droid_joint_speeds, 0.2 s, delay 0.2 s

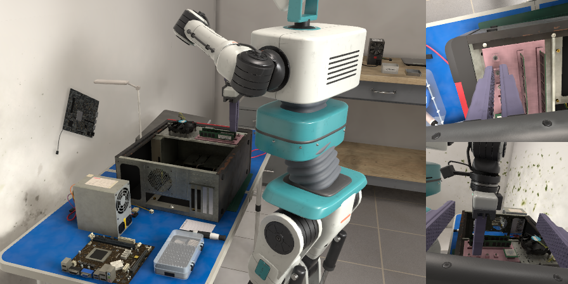R joints 88 54 -121 63 11 97 -120, 450 -224 353, -24 97 0, 97 24 0, 128. L joints 106 -12 -119 82 -67 62 -73, 388 -105 198, 0 0 -100, -40 92 0, 10. Torso joints 392. Base. Camera -555 1032 739, 63 -68 -38, -73 -68 1

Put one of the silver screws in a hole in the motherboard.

[0.00, 0.00, 0.00, 0.00, 0.00, -0.01, 0.00, 0.00, -0.03, -0.02, -0.03, -0.02, -0.02, -0.01, 0.02, 0.92, 0.000, 0.000, 0.000, 0.00]
